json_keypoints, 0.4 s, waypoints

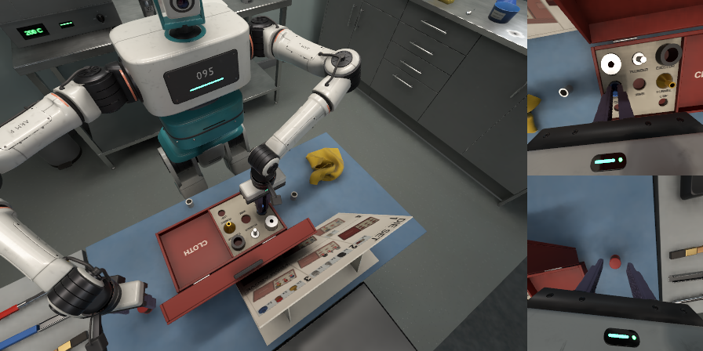R 469 -422 62, 0 0 -100, -40 -92 0, 56. L 407 10 51, 0 0 -100, -5 -100 0, 12. Base. Camera 697 -199 783, -45 32 -83, 56 83 2
{"right": {"points": [469.3, -421.9, 181.8, 484.4, -387.2, 61.8, 454.4, -456.7, 61.8]}, "left": {"points": [406.7, 10.3, 171.0, 405.8, -5.4, 51.0, 407.5, 26.3, 51.1]}, "base": [0.0, 0.0, 0.000]}

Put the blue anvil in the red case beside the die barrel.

{"right": {"points": [469.2, -421.9, 181.8, 484.4, -387.1, 61.8, 454.3, -456.7, 61.8]}, "left": {"points": [406.3, 10.3, 161.4, 405.8, 0.1, 41.4, 406.9, 20.5, 41.4]}}
